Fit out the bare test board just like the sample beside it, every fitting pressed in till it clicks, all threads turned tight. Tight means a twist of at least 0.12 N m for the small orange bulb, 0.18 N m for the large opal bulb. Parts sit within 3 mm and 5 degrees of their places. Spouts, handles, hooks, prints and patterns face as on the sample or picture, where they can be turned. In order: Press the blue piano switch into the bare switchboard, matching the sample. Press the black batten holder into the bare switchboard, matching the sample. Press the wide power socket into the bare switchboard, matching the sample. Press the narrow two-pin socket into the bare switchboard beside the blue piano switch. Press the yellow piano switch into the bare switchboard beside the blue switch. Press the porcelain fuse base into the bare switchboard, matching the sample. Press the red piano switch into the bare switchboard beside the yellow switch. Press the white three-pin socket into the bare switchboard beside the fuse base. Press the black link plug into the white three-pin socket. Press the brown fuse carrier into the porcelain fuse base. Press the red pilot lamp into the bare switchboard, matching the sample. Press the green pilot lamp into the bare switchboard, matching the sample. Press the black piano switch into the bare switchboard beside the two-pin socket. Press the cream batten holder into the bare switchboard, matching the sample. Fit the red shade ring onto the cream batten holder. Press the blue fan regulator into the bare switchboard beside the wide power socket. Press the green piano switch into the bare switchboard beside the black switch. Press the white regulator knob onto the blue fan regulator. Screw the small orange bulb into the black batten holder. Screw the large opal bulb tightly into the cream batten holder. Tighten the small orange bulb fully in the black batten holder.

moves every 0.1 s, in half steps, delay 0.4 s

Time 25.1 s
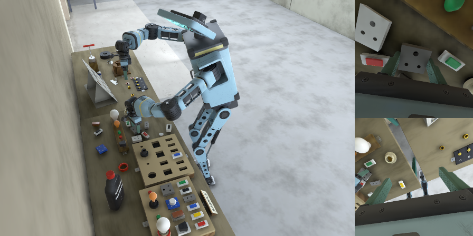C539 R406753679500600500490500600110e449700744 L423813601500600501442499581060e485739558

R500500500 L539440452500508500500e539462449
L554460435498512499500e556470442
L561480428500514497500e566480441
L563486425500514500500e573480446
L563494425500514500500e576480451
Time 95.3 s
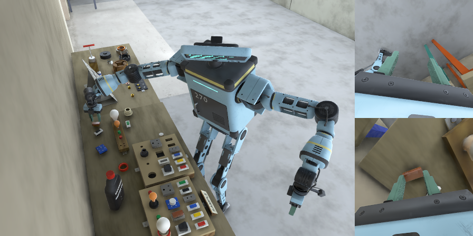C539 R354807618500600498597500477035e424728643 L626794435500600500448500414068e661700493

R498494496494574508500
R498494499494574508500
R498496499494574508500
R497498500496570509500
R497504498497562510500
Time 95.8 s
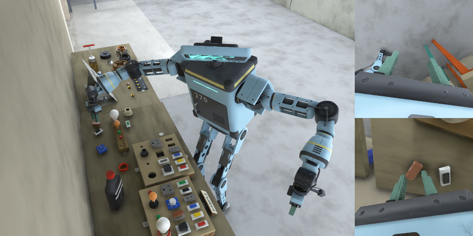C539 R353805617490599494557500418035e425725651 L626794435500600500448500414068e661700493

R497512500498546506500
R500516500499528504500
R500512500499514502500
hold
R500500500500500500500
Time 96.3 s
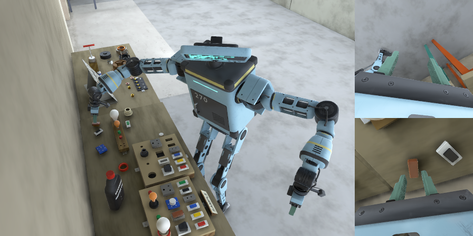C539 R353805618481598498508500400035e425724655 L626794435500600500448500414068e660700493

hold
R500502500
R499512502
R499522502
R500524500
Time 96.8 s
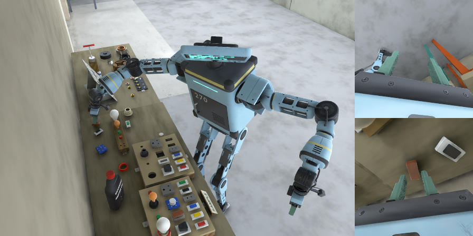C539 R353807617480598499502500400035e425724654 L626794435500600500448500414068e661700493

R501520498
R500512500
hold
hold
R500500500500500500465
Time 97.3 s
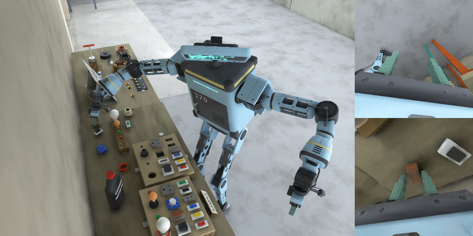C539 R353812618480598499502500400035e425727652 L626794435500600500448500414068e661700493

hold
hold
hold
hold
hold
R505480496
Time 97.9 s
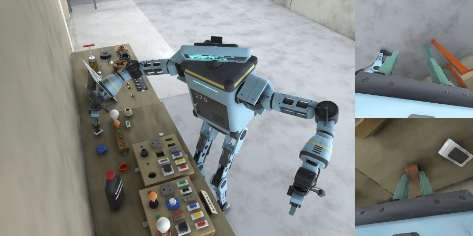C539 R353812618480598499502500400023e425727652 L626794435500600500448500414068e661700493

R514458488
R536444469500498500500
R559442451500496500500
R573450439500494500500e506470529
R580462432501494498500e504476515
R583472431500494497500e501486506
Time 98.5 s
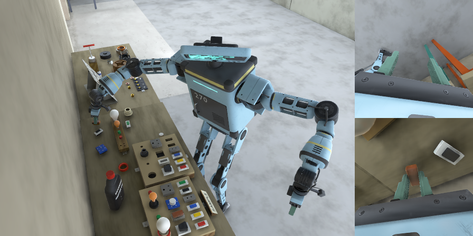C539 R356805614480598499503500400023e426723657 L626794435500600500448500414068e660700493

R584474430498494499500e498490499
R586478431500494500500
R587478429501494498500
R584478430500494497500
R585482428498494499500
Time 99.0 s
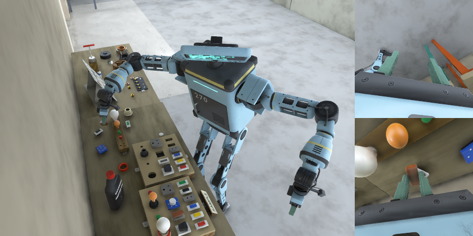C539 R378794597480598498508500400023e427717661 L626794435500600500448500414068e660701493

R585484428500492500500
R585486428500492500500e486496451
R585488428501494498500e486494444
R587488429501494498500e487498435
R587490429498494499500e491502430
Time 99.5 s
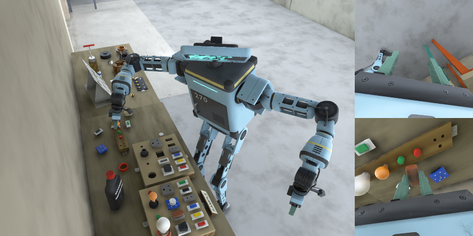C539 R401789578480598497514500401023e424717654 L626794435500600500448500414068e660701493

R587494429498494499500e493504424
R585494428500494500500e497504417
R585496428500494500500e502506411
R585498428500492500500e508506410
R589504430501492498500e513508406
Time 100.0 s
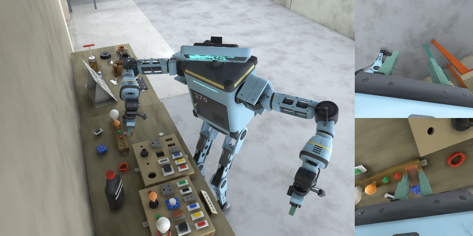C539 R424786559481598496520500402023e421717636 L626794435500600500448500414068e660701493

R587502429498494499500e519508403
R585506428498494499500e526510405
R587506429500494500500
R586508431500494500500
R581514435498494499500
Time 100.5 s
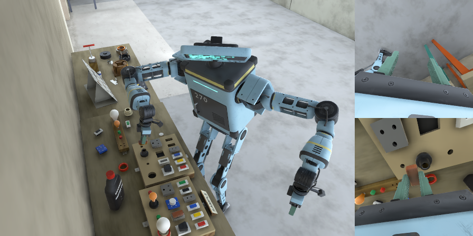C539 R447786540481598495526500403023e424719611 L626794435500600500448500414068e660701493

R572520440498494499500
R550522457
R530524475500498500500
R513516489
hold
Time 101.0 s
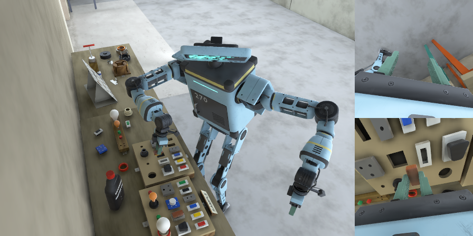C539 R469790522482598494531500405023e434723587 L626794435500600500448500414068e660701493

hold
hold
R500506500500498500500
R499512502
R499514502
R500512500
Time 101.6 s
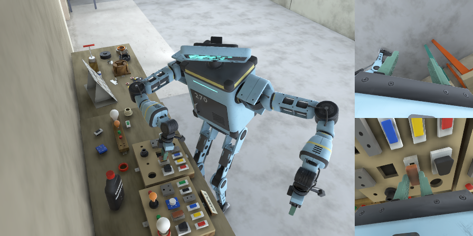C539 R473793519482598494532500405023e438726583 L626794435500600500448500414068e660701493

R500508500
hold
hold
hold
R500510500
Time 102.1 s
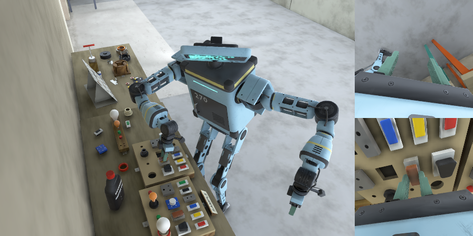C539 R473796519482598494533500406023e438727583 L626794435500600500448500414068e660701493

R500522500
R502526501
R502530501e504508498
R502532501
hold
hold
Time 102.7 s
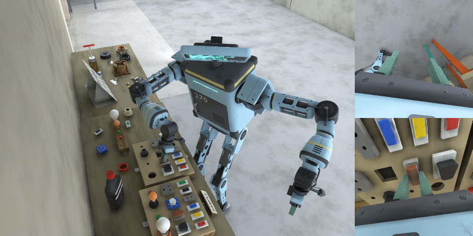C539 R473797519481598493533500406023e438728583 L626794435500600500448500414068e660700493

hold
R500514503
R502500501
R502498501
hold
hold
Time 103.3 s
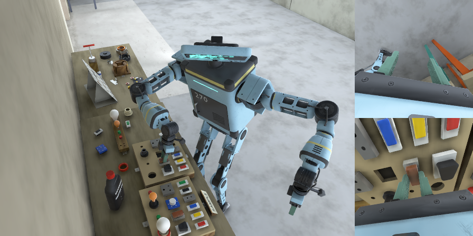C539 R473797519481598493533500406023e438727582 L626794436501600500448500414068e660701493

hold
R502498501501500498510
R502498501501500498509
hold
hold
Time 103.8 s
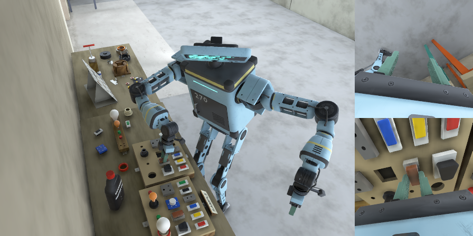C539 R473797519481598494533500406023e438727582 L626794435500600500448500414068e661700493

R499498502
R499484502
R495466504
R477450518501500498500
R457444536502500497500
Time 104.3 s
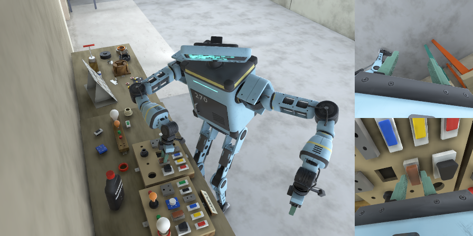C539 R474797519482598494533500406032e438727583 L626794435500600500448500414068e661700493

R439456552502500494500
R426478563502500494500
R424494566502500494500
R424502566502500494500e465490591
R424506566502500494500
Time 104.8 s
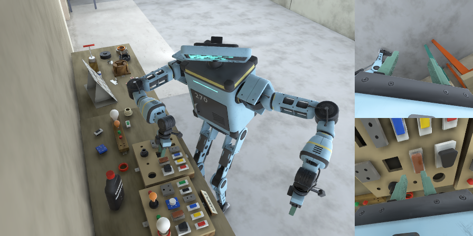C539 R467786524484598494533500406032e431720592 L626794435500600500448500414068e661700493

R421510567503500495500
R422512565505500493500
R424516566503500492500
R425518564502500494500
R424522566503500495500
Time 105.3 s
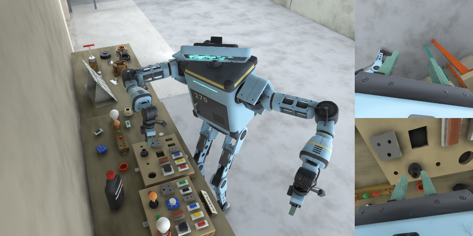C539 R446785542489599496533499406032e422719617 L626794435500600500448500414068e661701493

R425524564503500495500e502498563
R425526564502500494500e504498560
R425530564502500494500e506502553
R427534561e508506545
R433536556502500497500e507510535
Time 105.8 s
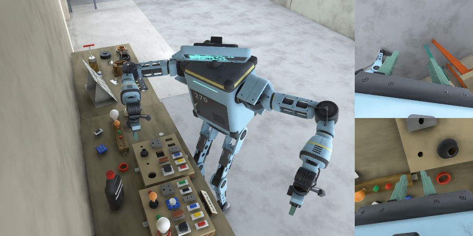C539 R426790559495600498533500406032e422720637 L626794435500600500448500414068e661701493

R444536548502500497500e505508523
R461536534
R477528518501500498500
R493518507
hold
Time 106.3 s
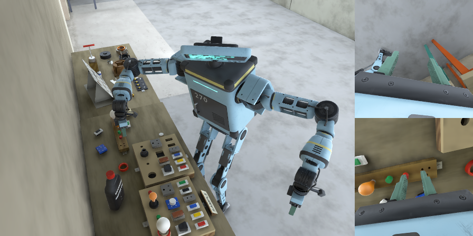C539 R406799576500600500533500406032e423721648 L626794435500600500448500414068e660701493

R500500500
hold
hold
R497506498
R496512495
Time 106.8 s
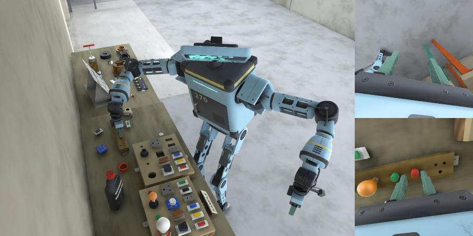C539 R403803579501600500533500406032e424722648 L626794435500600500448500414068e660700493

R496518495
R500522497
R500522500
R500516500
R500508500
hold
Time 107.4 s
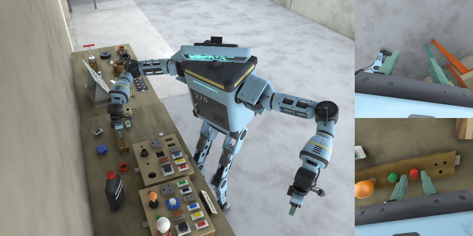C539 R402807578501600500533500406032e423724646 L626794435500600500448500414068e660700493

R500500500
R500500500500500500468
hold
hold
hold
hold
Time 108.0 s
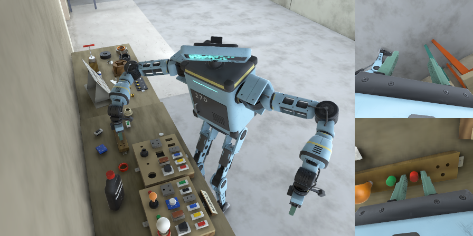C539 R402809578501600500533500406030e423725646 L626794435500600500448500414068e660700493

hold
R501478498
R505456496
R526438481
R549438466
R569452448500500500500
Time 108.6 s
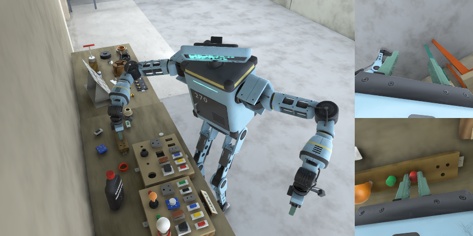C539 R402808578501600501533500406018e423724646 L626794435500600500448500414068e660701493

R584476440e493492461
R590490436498500499500e493496448
R588496438
R584502440
R577506444499500502500
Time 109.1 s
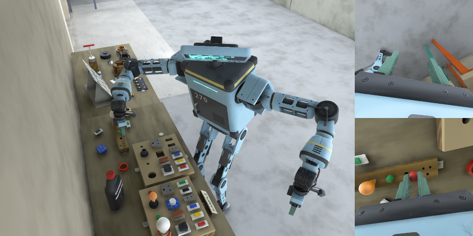C539 R414795570501600500533500406018e422721642 L626794435500600500448500414068e661700493

R556514459
R535518475
R516514492
R504506498
hold
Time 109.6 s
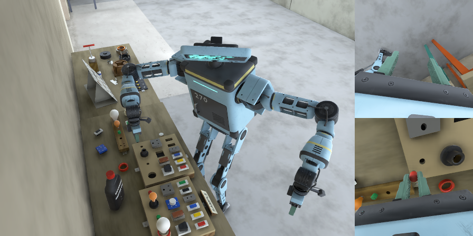C539 R436795554500600500533500406018e422723627 L626794435500600500448500414068e660701493

hold
R498508499
R498516499
R500520500
R500520500
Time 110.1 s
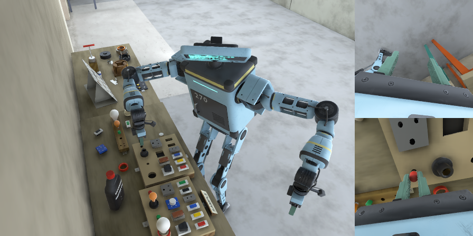C539 R439797552500600499533499406018e422724626 L626794435500600500448500414068e660701493

R500522500
R500522500
R500522500
R500528503
R500530503
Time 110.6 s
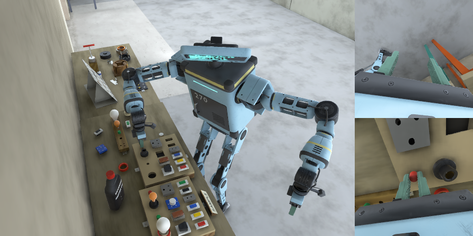C539 R439802552500600499533499406018e422727625 L626794435500600500448500414068e660701493

hold
hold
hold
R500510503501500498510
R500498503501500498506e498492499
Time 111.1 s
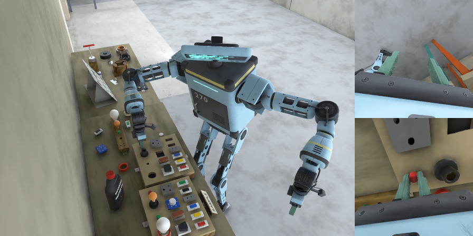C539 R439803552500600499533499406018e423727625 L626794435500600500448500414068e660701493

R499482502
R500472500
R500472500
R500478500
R500488500
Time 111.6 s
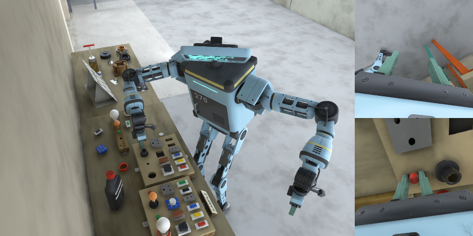C539 R439802552501600500533500406024e422726625 L626794435500600500448500414068e660701493

hold
hold
R500500500500500500476
hold
hold
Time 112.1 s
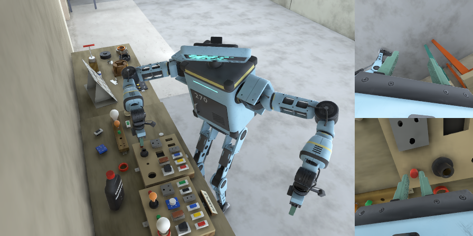C539 R439798552501600499533499406024e422724626 L626794435500600500448500414068e660701493

hold
R500502500
R500508500
R500516500
R500520500
R502522501
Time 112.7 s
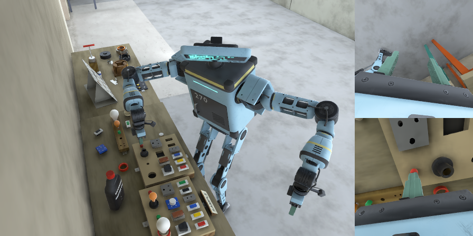C539 R439798552500600499533499406000e422724626 L626794435500600500448500414068e660701493

R502532501
R500538503
R500540503
hold
hold
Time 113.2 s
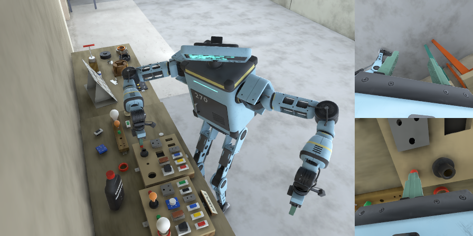C539 R439799552500600499533499406000e422725625 L626794435500600500448500414068e660700493

R494502508
R484468516
R460450535
R442450557500500500531e499464568
R431474573e502474577
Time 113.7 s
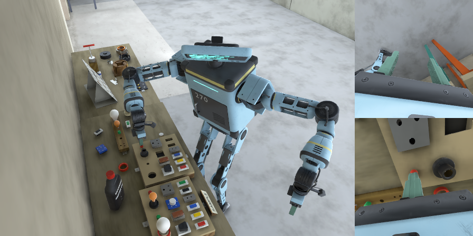C539 R439799552501600500534500406000e422725626 L626794436501600500448500414068e660701493

R424490573e506484575
R422508575e509494570
R424508573
R425518574
R426528573
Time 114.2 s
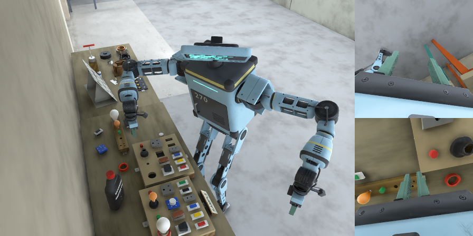C539 R423791568501600500533500406029e422719643 L626794435500600500448500414068e660701493

R434538566503500500500
R443542556
R463540535
R479534519
R493520507
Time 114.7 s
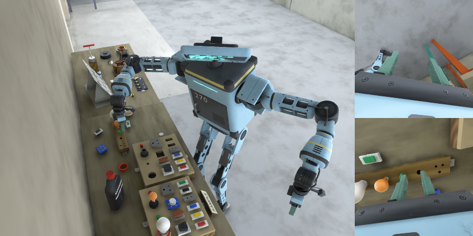C539 R403796587501600500533500406031e425719657 L626794435500600500448500414068e661700493

hold
hold
hold
hold
R500506497
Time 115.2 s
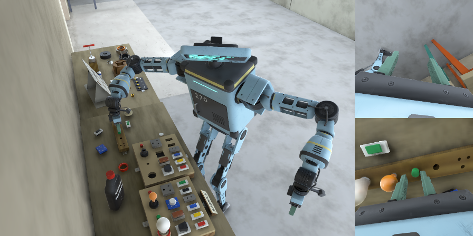C539 R398803592501600501533500406031e426721658 L626794435500600500448500414068e661700493

R499514494
R501522496
R498524499
R499520502
R500516500
hold
R500504500
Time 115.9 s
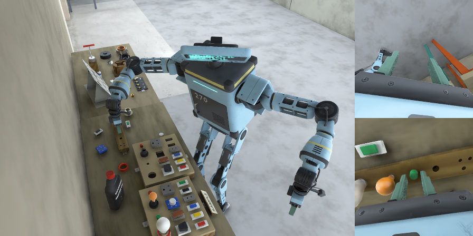C539 R398808591501600501533500406031e426723656 L626794435500600500448500414068e660701493

R500500500500500500469
hold
R500500500
hold
hold
